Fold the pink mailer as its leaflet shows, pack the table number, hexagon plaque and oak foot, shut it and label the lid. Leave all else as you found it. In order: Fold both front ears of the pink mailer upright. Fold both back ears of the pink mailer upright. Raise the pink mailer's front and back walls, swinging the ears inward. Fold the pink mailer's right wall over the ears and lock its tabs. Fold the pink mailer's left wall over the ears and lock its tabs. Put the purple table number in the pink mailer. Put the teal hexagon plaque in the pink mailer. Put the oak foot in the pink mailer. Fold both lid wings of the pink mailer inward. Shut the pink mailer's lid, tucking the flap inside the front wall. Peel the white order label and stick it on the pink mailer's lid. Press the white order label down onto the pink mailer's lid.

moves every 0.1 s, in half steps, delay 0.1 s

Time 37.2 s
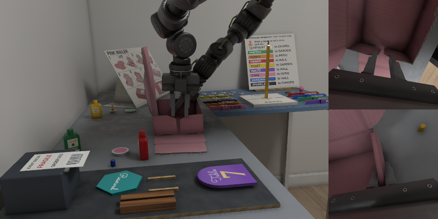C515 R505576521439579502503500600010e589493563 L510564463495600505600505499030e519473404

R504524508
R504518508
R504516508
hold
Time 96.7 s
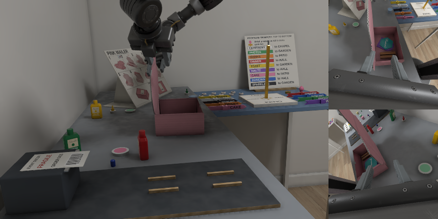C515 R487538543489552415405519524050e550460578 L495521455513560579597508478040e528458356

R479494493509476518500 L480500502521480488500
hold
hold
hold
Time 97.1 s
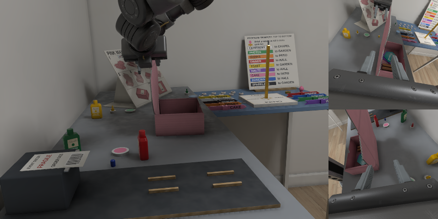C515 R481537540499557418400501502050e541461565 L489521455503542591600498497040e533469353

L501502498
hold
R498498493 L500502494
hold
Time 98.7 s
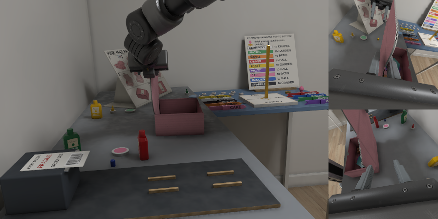C515 R480537536498557418400501503050e541459567 L490531478504542591600499496010e531475374

R506500489
R512500495
R523500499
R535500494
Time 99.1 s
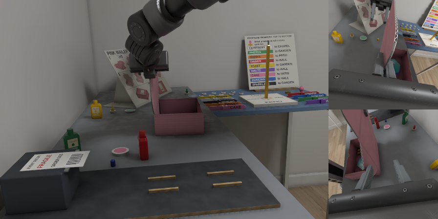C515 R481537533498557418400501503050e542458569 L490531479503542591600499497003e531475375

R540500486
R541500475500500500500
R535498463
R525498453
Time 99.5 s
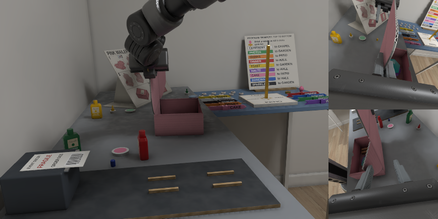C515 R490537531498558418400501503050e548455578 L490531479505542591600499495003e530475375

R516498450
R509498451498500499497
R505498451
R501500452500500500488
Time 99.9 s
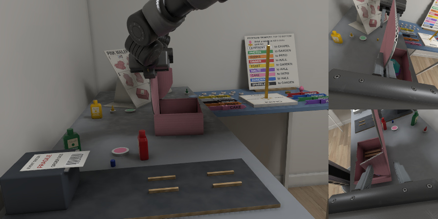C515 R494537521498558418400501503048e551455581 L490531479504542591600499496003e530475375

R494500454
R488500458500500500484
R485500474
R487498489
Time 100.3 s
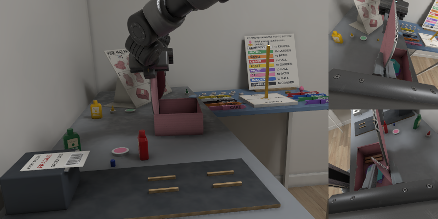C515 R494537512498558418400501503023e549457578 L490531479503542591600499497003e531475375

R490498499
hold
hold
R499498502500502500480
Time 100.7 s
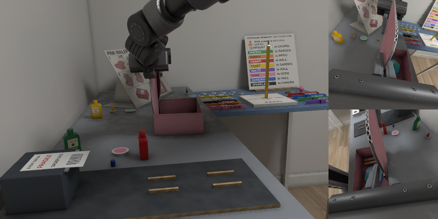C515 R492537510498558418400501503020e548457577 L489531479503542591600499497003e531475375

hold
hold
hold
hold
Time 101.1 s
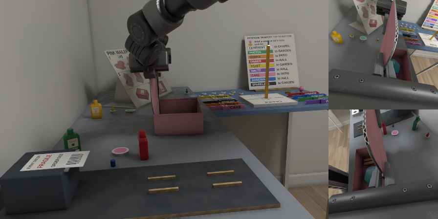C515 R492537510498558418400501503008e548457577 L490531479504542591600499496003e530475375

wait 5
R499500502
R499500504
hold
hold
L499502496498498499540
L501500492498498499540
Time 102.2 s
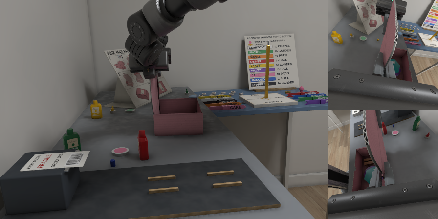C515 R492537510498558418400501503008e548457577 L490531479504542591600499496003e530475375

L500492481500498500540
L500484468500500500529
L494474446
L488464427
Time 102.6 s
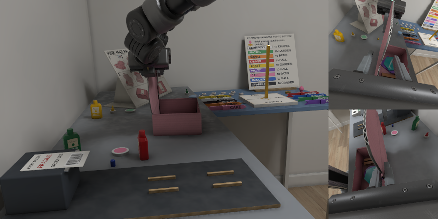C515 R492537511498558418400501504007e548457577 L490530474503543590600499497050e531475371

L479462420
L471474426
L454504446
L444534465
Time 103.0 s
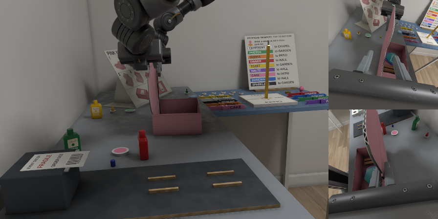C515 R492537511498558418400501504007e548457577 L484523457503543590600499497050e531469359

L462564482
L487576489
L508554494
L520518498
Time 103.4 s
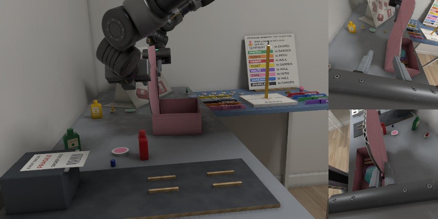C515 R492537511498558418400501503007e548457577 L478536453504542591600499496050e530471368

L530502499
R500500500500500500500 L539500504
R500500500 L544500514
L544500527e513510479
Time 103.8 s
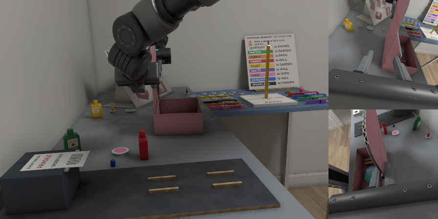C515 R492537511499557418400501502007e548457577 L483537453503543590600499497049e533474363

L536498539e508508496
L529498547e503510511
L520498550e500510521
R499500497 L513498550502500501497
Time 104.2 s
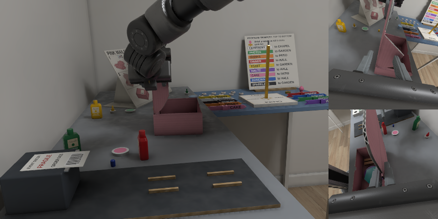C515 R492537511498557418400501503007e548457577 L491537460503543590600499497050e534476361

L508498549
L503500549500500500486
L496500545
L492500539500498500484
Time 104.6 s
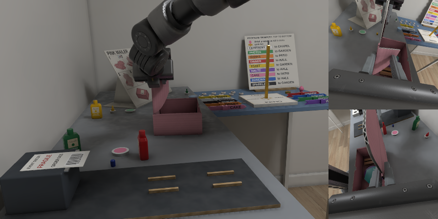C515 R492537511498557418400501503007e548457577 L493537472504542590600499496036e533478368

L490498524
L492496512
L492496506
hold
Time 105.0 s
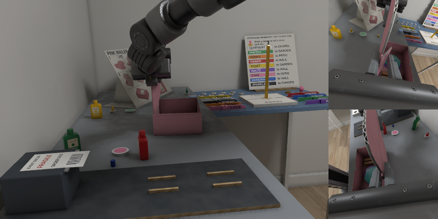C515 R492537511498558418400501503007e548457577 L491537476503542590600499497020e532478374

L500500500
L500500500500500500490
L500500500500500500490
L500500500500500500490
L502500501500500500486
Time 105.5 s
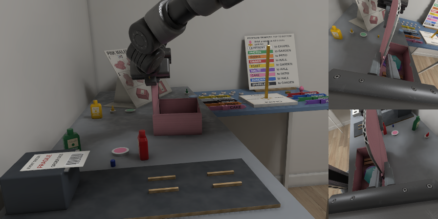C515 R492537511498557418400501502007e548457577 L490537476503542590600499497011e532478375

hold
hold
hold
hold
hold
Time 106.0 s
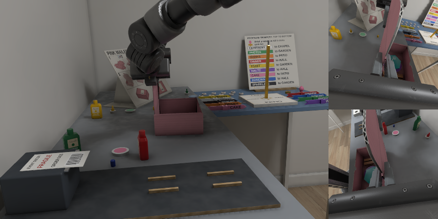C515 R492537511499557418400501502007e547457577 L491537476504542590600499496007e532477375

hold
R505502504500504500534
R512504510500504500540
R514504523500502500540 L498500499
R511502533500502500529
R506500540
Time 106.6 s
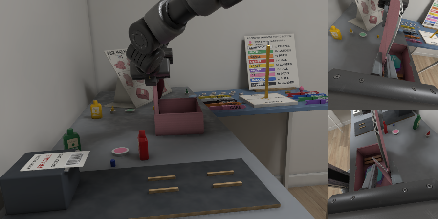C515 R494537513498557418400501503036e549457579 L491537476504542590600499497007e532478375

R505500544
R504500545
R509498549503500499460 L503500499501500504500
R532490563511508493460e529464541 L521504498501500523500
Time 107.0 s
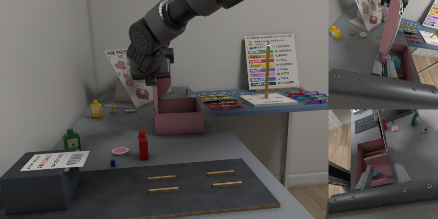C515 R495537522498557418400501504050e552456582 L491537476503542590600499497007e532478375

R563480573521514488460 L540506498503500543500
R592474561526516485460 L552512496502500553500
R606472536527516488468 L554518496503498556500
R608476509526516491500 L549522497504500554500
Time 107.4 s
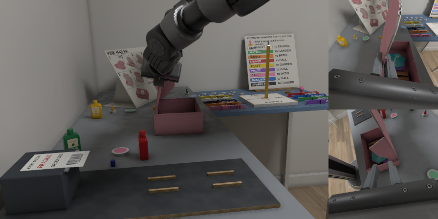C515 R507534536496568427401508513018e563446594 L497538476492541591596526497007e537482366

R605478487527516496500 L545528498502500553500e538536479
R586482454525518500500 L541532496502500553500
R561486421522520505500 L539536496502500553500
R530490398517522507500e469508486 L535542496504500554500
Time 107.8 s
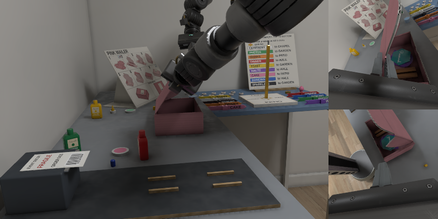C515 R529529534489581443404506528000e580439604 L507542476476533591578563498007e546491360

R504492388512526510500 L528542496503500551500
R491496384505530512500 L518528497500500532500
R489500383498532514500
R485504384491538514500
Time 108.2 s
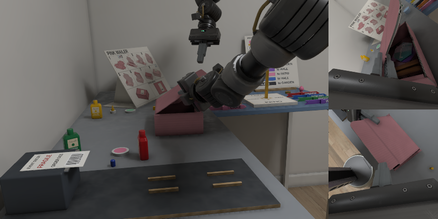C515 R532527511473584454411496546000e569444598 L513550476466522592552586498007e554499362

R482510385486542512500e424576417
R478518386481548507500
R477524396480548504500
R485516436487532502500
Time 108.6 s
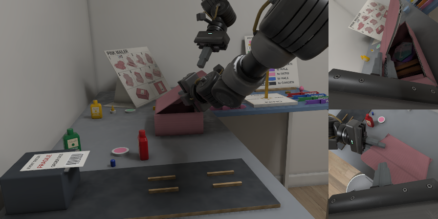C515 R529529486453577458430496571000e552460580 L513550476466522592551586498007e554499362

R493506481
hold
hold
R500500500500500500500
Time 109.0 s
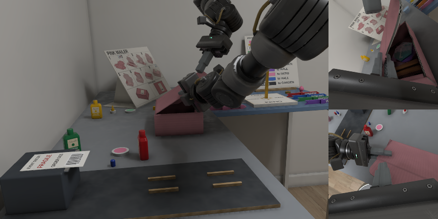C515 R527532477446575461441500581000e550468573 L513550475467522592551586498007e554499362

hold
R504508501
R511522506
R517530505
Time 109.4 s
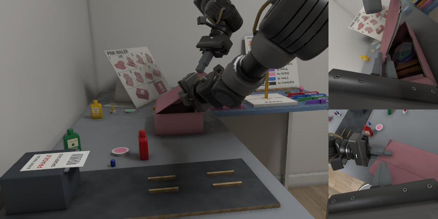C515 R527532478446575461441500581000e551469573 L513550475467522592551586498007e554499362

R521534498
R520540490
R521548481 L498500499
R512552483e529548480
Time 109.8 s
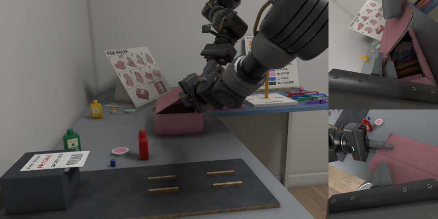C515 R531539477446574461441500581000e560479574 L513550475467522592551586497007e554499362

R498556493e516530484
R492556499e508518488
R489556507e506512494
R491544510e505508497
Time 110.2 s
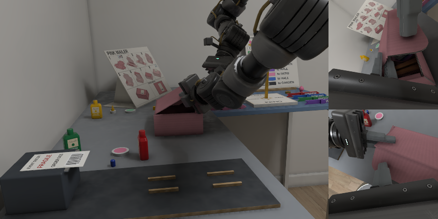C515 R532548475446574461441500581000e564487571 L514551475467523592550586496007e554499362

R496524507e503504499
hold
hold
hold
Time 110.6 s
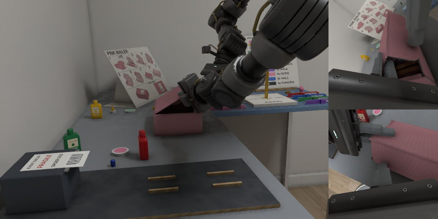C515 R530555477446574460441500581000e565488571 L513550475466523591551586498007e554499362

R489508503
R479514502 L503498499502502501500
R483520501 L504504499502502507500
R493522502 L509510499502502513500
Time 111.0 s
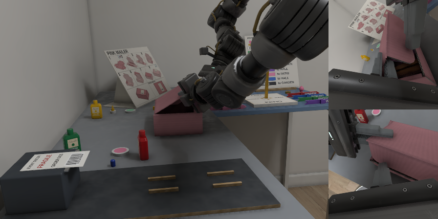C515 R528556477446574460441500581000e564488571 L513550475466522591550586498007e554499362

R502518501 L511514499503500518500
R504510501 L513514500501500517500
R506502500 L513514500501502515500
R510494501 L511518499500502513500
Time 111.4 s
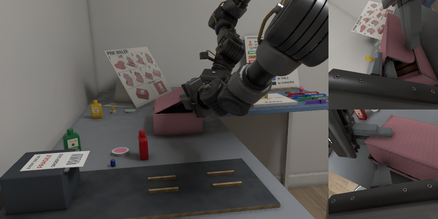C515 R529560477447575461441500581000e565489570 L514553476463517591539592498007e557502364

R517488499 L509520499500502513500
R523482501e506500506 L509522499499502510500
R515464511e501486517 L509522499499500508500
R502450521e497470530 L507522498499500504500
